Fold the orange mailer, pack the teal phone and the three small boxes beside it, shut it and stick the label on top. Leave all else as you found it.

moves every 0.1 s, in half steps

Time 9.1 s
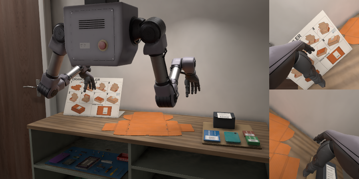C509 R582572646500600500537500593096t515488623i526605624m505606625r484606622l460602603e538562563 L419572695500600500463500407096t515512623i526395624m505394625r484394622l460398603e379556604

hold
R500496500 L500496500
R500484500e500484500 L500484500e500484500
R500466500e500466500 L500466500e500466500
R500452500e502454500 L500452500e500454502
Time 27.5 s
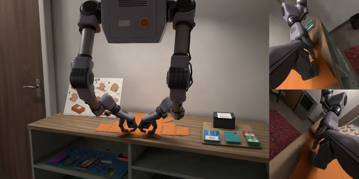C509 R515620596489599513404486526002t516533607i522557607m505543570r489540562l473538557e546533521 L492619600515599508401514509004t516468607i522442607m505457571r489459563l473462557e440534539

R496520501t501505499i500497499m500500498r500501498 L504520499t500496500i500503500m500500498r500500498
R498514500t499498502i500504503m500500505r500499504l500499503 L502514498t499500502i500496502m500500504r500501504l500500503
R498508500t499496503i501507503r500499505 L498508500r500501504
R507486497t499495504i501507503 L492486500t499502503i500494502
R519450496t499494505i501507502l500500501 L479448504t500504504i501495502
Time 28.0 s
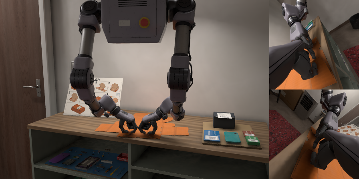C509 R516619596489599513404486526005t516533608i522562610m505543574r489540566l473537559e546533522 L491619601515599508401514509004t515467608i522439610m505457574r489460566l473462559e440534540

R532416494t499493503i500506501 L469414504t500506503i500494501
R538402493i500502500 L460402505t500506501i500498500
R532420494t500499499i500500499 L469422504t500502499
R515460497 L485460503
hold
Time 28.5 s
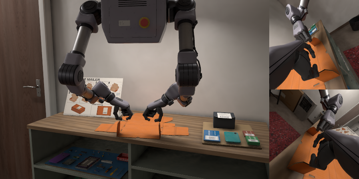C509 R522601595489599513404486526011t515528609i522564610m505543574r489540566l473537559e554528513 L484601602515599508401514509010t515472609i522436610m505457574r489460566l473462559e429530535

Ri500499500
hold
hold
hold
L498500502
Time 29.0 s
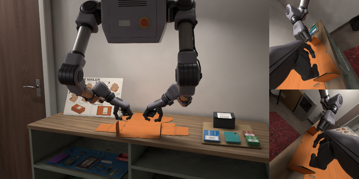C509 R522601595489599513404486526010t515529609i522564610m505543574r489540566l473537559e554528513 L484601602515599508401514509010t515471609i522436610m505457574r489460566l473462559e429530535

hold
hold
hold
R533490517t500498500i500502500 L475492526t500501500i500499500
R567482535500498500500t500495500i500506500 L453482554500498500500t500504500i500496500
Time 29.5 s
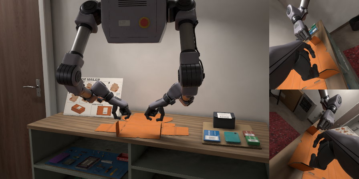C509 R527600597489599512404486526011t515528609i522565610m505543574r489540566l473537559e557529514 L480600605515599508401514509011t515472609i522435610m505457574r489460566l473462559e426530536

R582484563504498501500t501492500i501509500 L449484586504496499500t500508501i501492500
R577494576508500502500t501492501i501508500 L457496598509496496500t500508501i501492500
R567506588514502501500t500495500 L468508604513498494500
R559512597516502501500t500498499 L475512607515498495500t500502499
R555516596516502501500 L480516606515498495500t500501499
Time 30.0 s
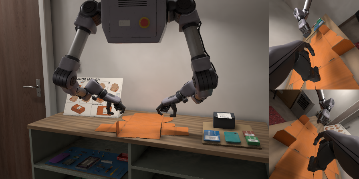C509 R545600619487597522405482525024t516519608i523574610m505543574r489540566l473537559e575535528 L471600632519597517402518508023t515480609i523427610m505457574r489460566l473462559e416535555

R555520598516504499500 L481520608515496495500
R549530595513504496500 L486530605513498498500
R543542592509502494500 L489542600511498504500
R533554584504500489500 L495552589508498510500
R520556567500500488500 L501554567504500513500
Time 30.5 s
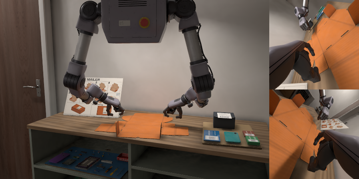C509 R556609642492595530404484525024t516519608i523574610m505543574r489540566l473537559e578541551 L468609657518595526402516508024t515481609i523427610m505457574r489460566l473462559e422541577

R509536536500500492500 L501536535
L502514513
R501502496
hold
R500502502 L500502500
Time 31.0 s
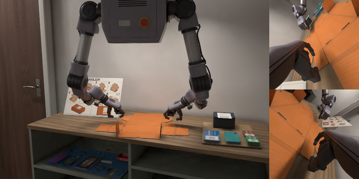C509 R558614646495595530404487525024t516519608i523574610m505543574r489540566l473537559e577542557 L469614661514595527401513508024t515481609i523427610m505457574r489460566l473462559e425542583

R500522502 L502524498
R498542500 L505544497
R498544500 L504544499500498500500
R498536500 L502534500
R496520501 L502518500
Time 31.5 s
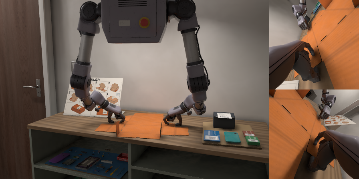C509 R557623647495595530404487525024t516519608i523574610m505543574r489540566l473537559e575543561 L469623661514595527401513507024t515481608i523427610m505457574r489460566l473462559e428542585

R494508501 L506506499
R488504500 L513506496
R484504501t500500501 L517506495i500499500
R486502499 L513504494t501500501
R492500498t501500501 L507500493
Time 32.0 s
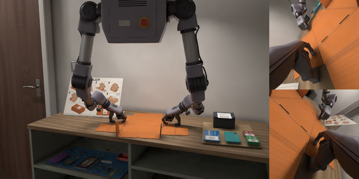C509 R555623647496595530404488525026t515518608i523574610m505543574r489540566l473537559e574543561 L471623661513595527401512507025t514482608i523427609m505457574r489460566l473462559e430543585

R494492499t501501501 L505492495
R494482499t501502501 L505482497t502498500
R494470499 L507472497t502497499
R490464500499500504500t501504499 L511464498499500496500
R485462501501500506500t501505499 L515462497499500494500t501496499
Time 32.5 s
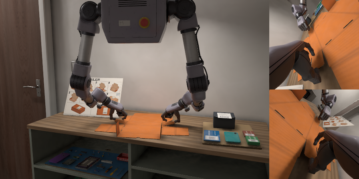C509 R554617647494595530404486525029t515515610i523574610m505543574r489540566l473537559e574543559 L473617661515595527401513508027t516484609i523427609m505457574r489460566l473462559e429543583

R479462502t501507498 L521462496499500494500t501495498
R475464503501500504500 L525464495499500494500t501494498
R471468505501500506500t502509498 L530468493t501493498
R466476506 L532476494499500496500t501492499
R471482503t502506499i500503500 L527482495t501495500i500498500
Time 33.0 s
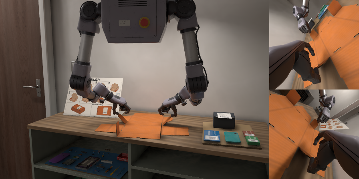C509 R549608648492595531404484525027t515516608i523574610m505543574r489540566l473537559e573543556 L478608660518595527402516507026t515483608i523427609m505457574r489460566l473462559e429543580

R498492498501500504500 L500492498499500496500t501496500i500497500
R530504493501500506500t502504500 L471502503499500494500
R549520491501500506500t501501501 L452520507499500494500t500500501
R548536493501500504500t499496501 L451536509t500503501
R529552495 L471552505500500498500t499504500
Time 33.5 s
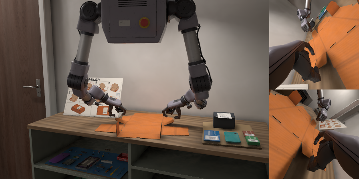C509 R556613647488594532405479524026t516519608i524577610m505543574r489540566l473537559e577542557 L470613661521594526402520507026t516481608i524424609m505457574r489460566l473462559e425542582

R515556497t499496500 L487556502
R504536499 L498536500t500502500
R500514500500500500500
R498502500 L498502500
hold
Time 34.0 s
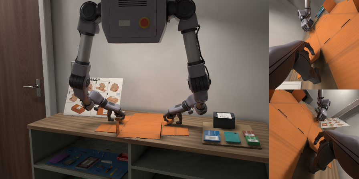C509 R557619647487594532405479524029t516516608i524577610m505543574r489540566l473537559e576543560 L470619661522594526402521508028t516484608i524424609m505457574r489460566l473462559e427542585

hold
R481508502t500501500i500498500 L517508495t500497500i500502500
R464510505t500500501i500499500 L532510490i500501500
R460486507t500505500i500495499m500500499r500500499l500500499 L536486491t500494499i500504499m500500499r500500499l500500499
R467458504t500503500i500499500m500501500r500500499l500500501 L532458494500498500500t500499500i500500501m500499500r500500501l500501500
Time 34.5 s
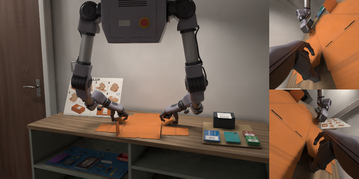C509 R550617648488594532405479524025t516519609i523573609m505543574r489540566l473537559e573543560 L476617660522594526402520507023t516480608i523426609m505457574r489460566l473462559e430543583

R467450504500500498500t500504499i500498499l500501500 L531450496500498502500t500498500i500502500m500500499r500500499
R464458505499500496500t500499500i500499501r500500501l500500501 L536458493499500504500t500502500m500500501r500500501
R458468508499500494500t500501500i500499500r500500501 L544468494501500504500t500501500i500501500
R451478509499500494500t500505499i500496499m500499498r500500499l500500499 L550478493501500506500t500497499i500503499m500500499r500500499l500499499
R448490508497500495500t501511497i500491496m500500497r500500497l500500497 L552490492501500506500t500489498i499508497m500500497r500500497l500500498
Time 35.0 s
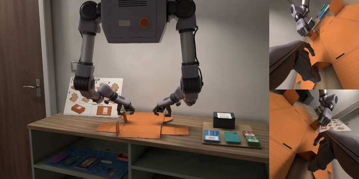C509 R539609649492595531404484525021t516521608i523570608m505544573r489540565l473538559e566544556 L487609658517595527401516507022t516480608i523429609m505456573r489460565l473462559e434544578

R449498509497498495500t501512497i499490496m500500497 L552498494499500504500t500488498i499510497l500500497
R458506506t501513497i499489496m500500497r500500497l500500497 L542506494500500502500t501487497i499511496m500500497r500500497
R466514506t501508499i500495499m500500497r500500497 L534514494m500500497r500500497l500500498
R469522504i500496500m500500497r500500497l500500498 L530524493t501495499i500505499m500500497r500500497l500500498
R469528504t500501500i500499502m500500497r500500497l500500498 L531528496i500501502m500500497r500500497l500500498
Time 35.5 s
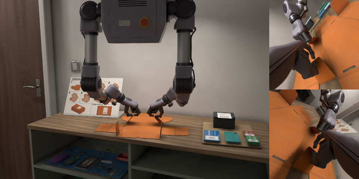C509 R529612651494595530404486524001t517535606i522558605m505544568r489540560l473538555e558545559 L497612656515595527401514507001t517465605i522442605m505456569r489460561l473463555e443545577

R473532505t499499501i500500503m500500497r500501498l500501498 L527532495t500500501i500499503m500500497r500499498l500499498
R477534504m500500499l500501499 L523534496t499501502i500499503m500500499l500499499
R485530501t500502501i500498501m500500501r500501501l500501500 L515532497t500499501i500501501m500500501r500499501l500499500
R490526500t499498503i500502502m500500506r500499506l500499505 L509526498t499503503i500499502m500501507r500501506l500501505
R496522501t499497503m500500506r500499506 L504522499i500498502m500500506r500501506
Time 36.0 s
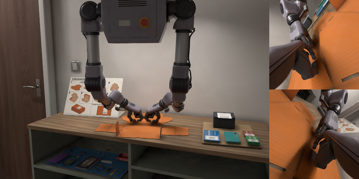C509 R525620652493595530404486524001t516534608i522557608m505544570r489540563l473538556e554545563 L501620655515595527401514507001t516466608i522442608m505457571r489460563l473463557e448545579

R496518501t499496502i500504502m500500506r500499505l500499505 L504518499m500500505r500501505l500500504
R498512500i500504502m500500503l500500502 L502512498t499503502i500496501r500500502
R500504498t499496503i500504501r500500501 L500504500l500500501
R513470496t500496504i501505501 L487470502t499504504i500496501
R527430495t500494504i501505500 L475430503t499506504i500494501
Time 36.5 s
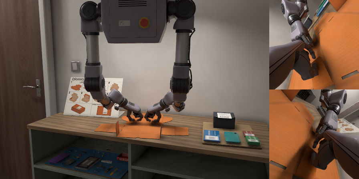C509 R527616651493595530404486524007t515531609i522562610m505544574r489540566l473537560e555545562 L499617656516595527401514507006t515469609i522438610m505457574r489460566l473463559e447545579

R536406495t500494502i500504500 L464406505t500506502
R542404492t500499500i500500499 L456404506498500502500t501501500i500500499
R558426487489500502500t500498499i500502500 L442426503487502502500t501502499i500498500
R567450480479498504500t500496499i500505500 L431450501480504500500t500504500i500495500
R547472487483498505500t500492500i501509500 L451474503484504501500t500508499i501491500
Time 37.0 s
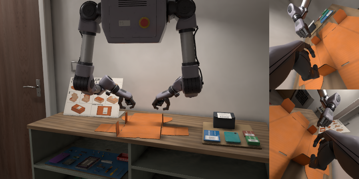C509 R540597648492597522404487524016t515525609i523568610m505544574r489540566l473537560e567544557 L485597656515597518401514507015t515475609i523432610m505457574r489460566l473463560e434544578

R519490496t501493499 L479490502t500508500
Rt500496499 Lt500505500
Lt500502500i500498500
Lt500500499
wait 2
Rt500498504i500504506m500500504r500500501
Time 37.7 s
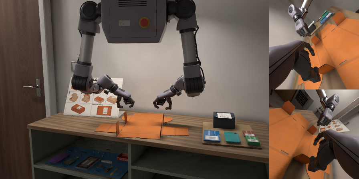C509 R541597647491598520404486525024t515520609i523573610m505544575r489540566l473537560e569544557 L485597656515598516401514507024t515481608i523426610m505457574r489460566l473463560e432543579

Rt500490511i501514513m500503520r500498513l500498505
Rt500478515i502524514m500525542r500510539l500501527
Rt500474510i502523508m500548543r497547553l496525546
Rt500479503i502516501m500556527r495564539l489557538
Rm500538508r496546515l488558515
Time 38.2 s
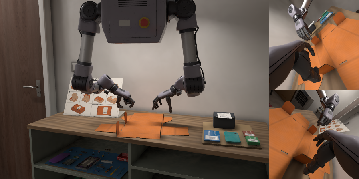C509 R541597647491598520404486525095t515490624i526604625m505596626r485590624l466576610e569544557 L485597656515598516401514507024t515481608i523426610m505457574r489460566l473463560e432543579

Rm500518500r498521500
Rr499511498l497516495
hold
Rm500501500
hold
Lt500501501i500499502m500500501
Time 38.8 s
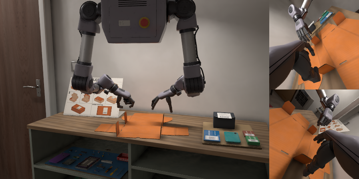C509 R541597647491598520404486525096t515488623i526605624m505606625r484606622l460602603e569544557 L485597656515598516401514507024t515481608i523426610m505457574r489460566l473463560e432543579

Lt500505508i500493510m500499512
Lt500515515i501481515m500490532
Lt500526513i502475511m500462546
Lt500524506i502480504m500441536
Li501491500m500456517
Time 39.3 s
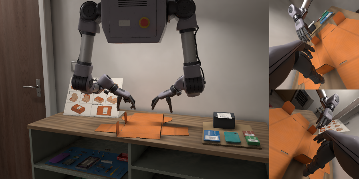C509 R541597647491598520404486525096t515488623i526605624m505606625r484606622l460602603e569544557 L485597656515598516401514507080t515506624i525399625m505422623r489460566l473463560e432543579

Li500496499m500475501
Lt500503499m500489499
hold
Li500499500
hold
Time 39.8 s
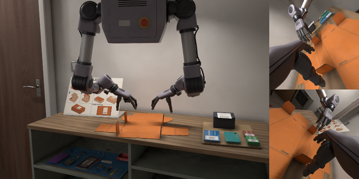C509 R541597647491598520404486525096t515488623i526605624m505606625r484606622l460602603e569544557 L485597656515598516401514507096t515512623i526394624m505394625r489460566l473463560e432543579

Rt500505501i500496501m500499500r500499500 L500500498t500494502i500505501m500502500
R501500504489498502500t500509501i499492501m500495500r500495500l501497501 L495502473506500499500t500490502i499508501m500505500
R504498509475496503500t500511501i499489501m500492500r501492500l501495503 L489502439514500501500t500487501i499510500m500508500
R508498514467494504500t500511500i499489500m500490500r501491500l502493503 L484502413520500502500t500488500i499510500m500510500
R507498516465494503500t500510500i499490500m500490500r501490500l501495503 L482502401522500502500t500490500i499510500m500511500
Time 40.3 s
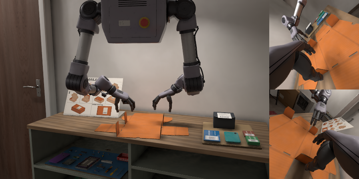C509 R542597648488599505404488524081t515500624i525593625m505598625r485598622l461597606e571544566 L482597645514596525401512509079t515498624i525406625m505402625r489460566l473463560e428541565

R506498513465494503500t500510500i499490500m500489500r501490500l501495502 L483504399522500500500t500490500i499510500m500511500
R506498513465494503500t500511500i499490500m500489500r501489500l501494502 L481504399522500500500t500490500i499510500m500511500
R507498516465494503500t500511500i499489500m500489500r501489500l502492502 L481504399524500503500t500489500i499510500m500510500
R507498516465494503500t500511500i499489500m500489500r501489500l502491501 L481504397524500503500t500489500i499511500m500510500
R506498513465494503500t500504500i500495500m500489500r501490500l502490501 L483504397524500503500t500497500i500505500m500511500
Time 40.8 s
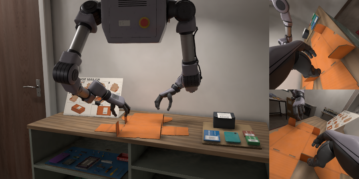C509 R544596651485594469403492521044t515518624i523575625m505579625r486579622l464583609e572541585 L477598617512588547401508511043t515481625i523425625m505421625r489460566l473463560e424528534

R505500515465496503500t500502500i500496500m500495500r500495500l502490500 L483504397524500501500t500498500i500505500m500505500
R505500515465496503500t500502500m500495500r500495500l501495500 L484504403522500500500t500498500m500505500
R506500513465494503500t500503500l501496500 L484506411520500502500t500496500i500503500m500501500
R504498509477496502500i500498500m500499500l501497500 L489504443514502503500t500500499i500501500
Rt500499500i500499500m500499500l500499500 L496502479t500499500m500501500
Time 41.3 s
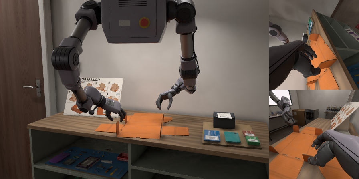C509 R545595653484582445402495520037t515521624i523572625m505573625r487573622l466574609e573533605 L473598596512579560401506512037t515479624i523428625m505427625r489460566l473463560e430511514

Rt500501500i500501500l500498500 L498500498
Ri500501500
R500502500500500500500t500501500i500499500m500499500r500499500l500499500 Li500501500
R496520487t500501500i500499500r500498500l500498500 L504514511t500498500
R491542472t500506499i500496500m500498500r500495500l501495500 L505532525t500493499i500503500m500503500r500500499l500500499
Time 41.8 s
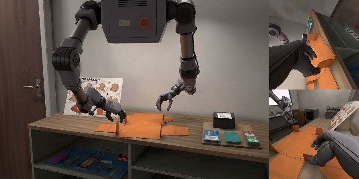C509 R544598651485582445402495519035t515522624i523571625m505571625r487571622l467572609e573533604 L473600598512579560401505513034t515478625i523429625m505428625r489460566l473463560e430512514

R488550465t500502500i500498500m500498500r500498500l500498500 L507538530500498500500t500497500m500502500r500500501l500499500
R489544471t500504500i500496500m500495500r500496500l501496500 L505536527t500496500i500504500m500505500r500500501l500500501
R494534478t500503500i500495500m500495500r500495500l501495500 L504528521t500497500i500505500m500505500l500500501
R497524485t500504500i500495500m500495500 L503518515t500496500i500505500m500505500
R498512491t500504500i499494500m500495500r500495500l501495500 L502510509t500496500i500505500m500505500
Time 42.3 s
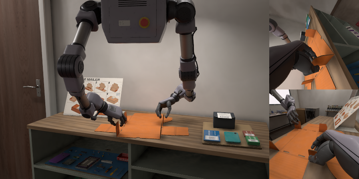C509 R542608645484582445402495520022t515528624i522564625m505565625r488564622l468565609e571535601 L474608604511579561401505512020t515471624i522436625m505435625r489460567l473462560e433519521

Rt500503500i499495500m500495500r500495500l501495500 Lt500496500i500505500m500505500
Rt500504500i499494500m500495500r500495500l501495500 Lt500496500i500505500m500505500
Rt500504500i499494500m500495500r500495500l501495500 Lt500496500i499505500m500505500
Rt500504500i499494500m500495500r500495500l501495500 Lt500496500i499505500m500505500
Rt500504500i499494500m500495500r500495500l501495500 Lt500496500i499506500m500505500
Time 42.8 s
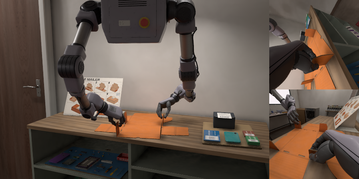C509 R542608645484582445402495520008t515533624i521555626m505557625r488557622l470557609e571535601 L475608604511579560401505512007t515465624i521443626m505443625r489460567l473462560e433520521

Rt500504500i499494499m500495500r500494500l501495500 Lt500496500i499506500m500505500
Rt500504500m500495500l501496500 Lt500496500i500505500m500505500
Rt500504500m500496500r500497500 Lt500495500m500504500
Rt500507498i500496499m500499499r500496500l501496500 Lt501491497i500506498m500504498r500500499l500500499
Rt502518493i499490496m500497497r500497498l501495500 Lt502479491i499511495m500508495r500500497l500500497
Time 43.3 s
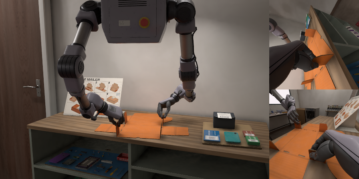C509 R542608645484582445402495519000t515536625i521551625m505552625r489552623l471552610e571535601 L474608604511579560401505512000t515462625i521448626m505447625r489460566l473462559e433520521

R501502496504500499500t503528487i499485493m500494496r500494497l500497499 L500502502t504470484i499516491m500513491
R500504492511500498500t504529486i499485493m500493497l500496499 L501502506t504471485i499516492r500500497l500500497
R499502485521500496500t504529486i499484492r500496498l500496499 L502500511t504471486i499518492m500514492r500500497l500500498
R496500477532502494500i499483492m500493497l500497499 L503496517m500513493r500500497l500500498
R496500469538504491500m500493496r500496498l500496499 L504494521489502502500r500500497l500500498
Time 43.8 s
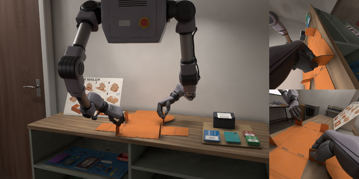C509 R542608643487591461402495519000t515539624i521551625m505551625r489550621l471550610e570540590 L475608607511579560401505512000t514461624i521450625m505447625r489460561l473462555e433521522

R497502465542504492500l500497499 L505492525477502502500
R495504464549502491500 L504492531463502503500i499516493m500514492r500499497l500499498
R495506462551502491500t503527487i498481491l499498499 L506496534452502505500
R493510460551502491500i498480490r500498499l499499500 L503500535448502506500
R495514462553502490500l499500500 L503502535448502506500t507470486m500515492r500499498l500499498
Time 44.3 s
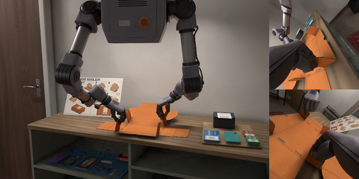C509 R541608636495600504402495519000t516540623i521552626m505551625r489549621l472549609e568544560 L476607613508596527401505513000t513461624i521451625m505447625r488459558l473461553e425530537

R495518462551502489500i498479490l499499500 L502506531460500505500
R495524462549502491500t503526488l499498499 L503512527477500504500
R497528465544502492500t503526487i498481491l500497499 L504518521489500502500
R498532469542502492500 L502524519t505470486r500499500l500499499
R501534474536502493500 L503528515498500500500
